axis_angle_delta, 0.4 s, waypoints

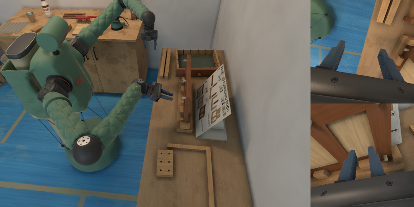R 763 -190 209, 92 -4 -39, -8 -99 -8, 23. L 622 199 301, 0 0 -100, 100 -8 0, 64. Base. Camera 721 -1030 1096, -4 66 -75, 100 3 -3

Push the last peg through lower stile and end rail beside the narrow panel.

right position: -2.5 5.5 10.6; rotation: -0.89 0.46 -0.03 5.4; gripper: 7.2
left position: 0.0 0.0 0.0; rotation: 0.98 -0.18 0.01 0.1
base: 0.0 0.0 0.0
